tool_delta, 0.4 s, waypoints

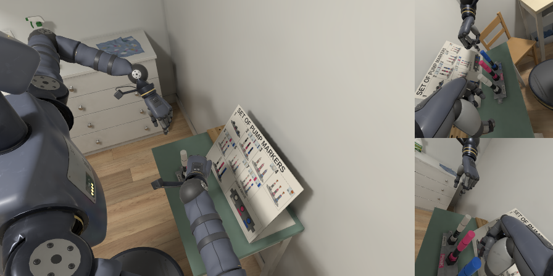R -64 730 516, -6 94 34, 11 -33 94, 0, tips 21 43 81, 18 44 123, 6 43 74, -10 40 66, -22 38 59. L -203 726 732, 0 100 0, -70 0 72, 29, tips 15 -16 124, 15 -77 125, 7 -43 74, -10 -40 66, -21 -39 60. Camera 929, -2 73 68, 100 3 0

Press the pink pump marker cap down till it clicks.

R519539526500500500500t500501500i499502501m500500500r500500500l500500501 L499500501500500500500t500501500i500500500m500499499r500500500l500500500
